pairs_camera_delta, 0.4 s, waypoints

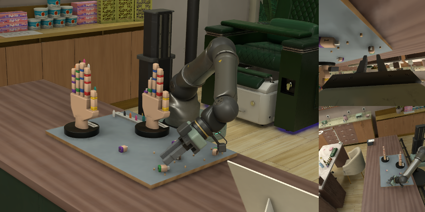R 20 152 1549, -77 64 5, 19 31 -93, 27. Base. Camera 670, 3 -95 -30

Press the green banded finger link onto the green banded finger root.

position x=+0 y=+16 z=+5 rotation rx=-0.3 ry=-0.6 rz=+0.2
